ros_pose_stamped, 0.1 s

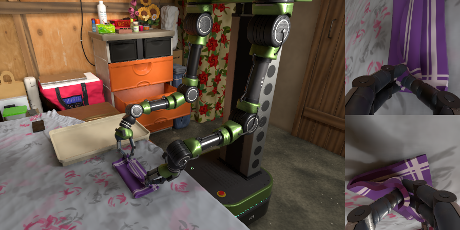R 574 -115 514, 10 52 -85, -96 27 5, 0, tips 0 -3 145, 12 5 147, -12 7 147. L 573 111 514, 57 -53 -63, -74 0 -67, 0, tips 0 5 144, 12 -2 147, -12 -3 147. Base. Camera 911 847 1192, -48 -77 -41, -85 53 0
right_pose: {position: {x: 0.5737, y: -0.1152, z: 0.5137}, orientation: {x: -0.575, y: 0.770, z: 0.186, w: 0.203}}
right_gripper: {position: 0.0000}
right_thumb: {thumb_x: 0.0000, thumb_y: -0.0033, thumb_z: 0.1453}
right_index: {index_x: 0.0115, index_y: 0.0051, index_z: 0.1468}
right_middle: {middle_x: -0.0115, middle_y: 0.0065, middle_z: 0.1469}
left_pose: {position: {x: 0.5732, y: 0.1113, z: 0.5137}, orientation: {x: -0.564, y: 0.704, z: -0.427, w: 0.063}}
left_gripper: {position: 0.0000}
left_thumb: {thumb_x: 0.0000, thumb_y: 0.0052, thumb_z: 0.1438}
left_index: {index_x: 0.0115, index_y: -0.0025, index_z: 0.1474}
left_middle: {middle_x: -0.0115, middle_y: -0.0030, middle_z: 0.1467}
base: {forward: 0.0000, left: 0.0000, turn_left: 0.000}

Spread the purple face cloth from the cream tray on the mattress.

right_pose: {position: {x: 0.5803, y: -0.1161, z: 0.5079}, orientation: {x: -0.576, y: 0.770, z: 0.186, w: 0.202}}
right_thumb: {thumb_x: 0.0000, thumb_y: 0.0244, thumb_z: 0.1265}
right_index: {index_x: 0.0115, index_y: -0.0181, index_z: 0.1343}
right_middle: {middle_x: -0.0115, middle_y: -0.0175, middle_z: 0.1343}
left_pose: {position: {x: 0.5798, y: 0.1134, z: 0.5079}, orientation: {x: -0.565, y: 0.704, z: -0.425, w: 0.065}}
left_thumb: {thumb_x: 0.0000, thumb_y: -0.0200, thumb_z: 0.1279}
left_index: {index_x: 0.0115, index_y: 0.0202, index_z: 0.1339}
left_middle: {middle_x: -0.0115, middle_y: 0.0196, middle_z: 0.1338}
base: {forward: -0.0001, left: 0.0000, turn_left: 0.001}
